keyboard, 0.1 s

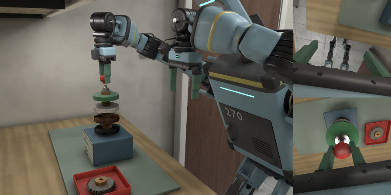R -155 181 969, 0 100 -1, 51 -1 -86, 36. L 114 181 780, 0 100 0, -44 0 90, 110. Base. Camera 507, 0 25 97, 100 -1 0

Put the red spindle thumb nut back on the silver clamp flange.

R> f2 x11
